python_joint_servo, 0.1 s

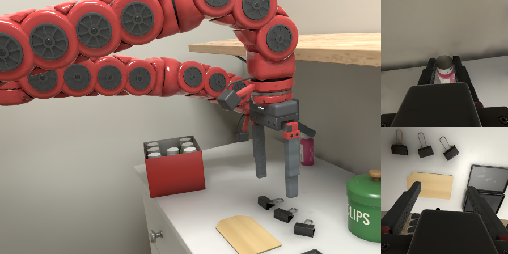R joints -47 33 29 1 -8 -33 -12, 681 -132 111, 0 0 -100, 0 -100 0, 80. L joints -24 28 13 -1 14 -7 -13, 927 107 91, 83 -4 -56, -5 -100 0, 28. Torso joints 778. Camera 369 -623 376, 32 91 -27, 93 -36 -11
right.servo_j([-0.813, 0.579, 0.498, 0.021, -0.141, -0.581, -0.201])
right.gripper.move(0.080)
left.servo_j([-0.413, 0.482, 0.219, -0.025, 0.239, -0.128, -0.220])
left.gripper.move(0.028)
torso.move(0.778)

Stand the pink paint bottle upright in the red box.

right.servo_j([-0.817, 0.579, 0.500, 0.022, -0.141, -0.582, -0.202])
left.servo_j([-0.637, 0.448, 0.371, 0.028, 0.405, -0.185, -0.307])
left.gripper.move(0.018)
